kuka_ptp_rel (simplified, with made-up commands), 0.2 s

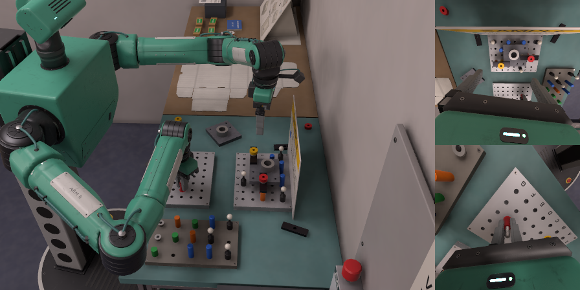R joints 78 31 -85 124 -99 94 30, 427 -65 901, 0 0 -100, -89 46 0, 13. L joints 88 16 -63 78 82 -116 59, 651 69 1097, 0 0 -100, 0 -100 0, 110. Torso joints 593. Camera 790 -939 1886, -20 72 -66, 97 24 -3

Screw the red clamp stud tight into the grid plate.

R: PTP_REL {A1 -1.30, A2 -0.14, A3 1.34, A4 -0.04, A5 -0.65, A6 1.23, A7 24.55}
R: GRIP(0.0)
